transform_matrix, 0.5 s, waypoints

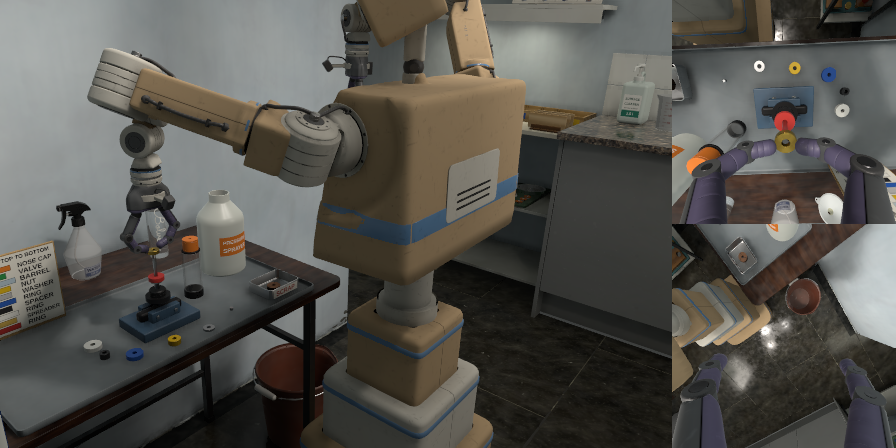R 355 -255 401, 0 0 -100, 79 -61 0, 126, tips 0 -74 146, 0 74 147. L 435 308 176, 0 0 -100, 0 100 0, 18, tips 0 20 130, 0 -15 131. Base. Camera -536 884 645, 60 -72 -35, -76 -64 2
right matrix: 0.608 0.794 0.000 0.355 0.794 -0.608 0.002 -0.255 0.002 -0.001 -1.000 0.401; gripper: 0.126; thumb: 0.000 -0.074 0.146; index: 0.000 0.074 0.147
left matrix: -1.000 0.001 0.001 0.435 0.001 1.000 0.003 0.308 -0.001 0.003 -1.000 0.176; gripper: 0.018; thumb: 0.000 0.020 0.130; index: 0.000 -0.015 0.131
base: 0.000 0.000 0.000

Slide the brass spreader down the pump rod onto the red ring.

left matrix: -1.000 -0.008 -0.004 0.435 -0.008 1.000 0.002 0.308 0.004 0.002 -1.000 0.127; gripper: 0.004; thumb: 0.000 0.015 0.128; index: 0.000 -0.009 0.128
